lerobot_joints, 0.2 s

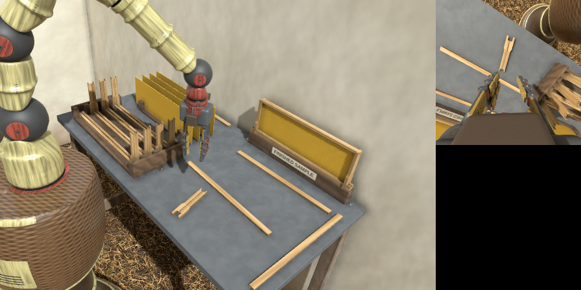R joints 67 3 26 107 3 43 116, 228 -440 197, 4 0 -100, 9 100 0, 43. Torso joints 265. Base. Camera -699 -638 895, 81 11 -58, 19 -98 8
{"j1.pos": 67.0, "j2.pos": 3.0, "j3.pos": 26.3, "j4.pos": 106.6, "j5.pos": 2.9, "j6.pos": 42.8, "j7.pos": 116.3, "grip.pos": 33, "t1.pos": 264.6, "forward.pos": 0.0, "left.pos": 0.0, "turn_left.pos": 0.0}

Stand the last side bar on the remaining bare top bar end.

{"j1.pos": 67.4, "j2.pos": 6.3, "j3.pos": 27.6, "j4.pos": 105.2, "j5.pos": 1.1, "j6.pos": 40.3, "j7.pos": 127.1, "grip.pos": 33, "t1.pos": 264.5, "forward.pos": 0.1, "left.pos": 0.1, "turn_left.pos": 0.0}
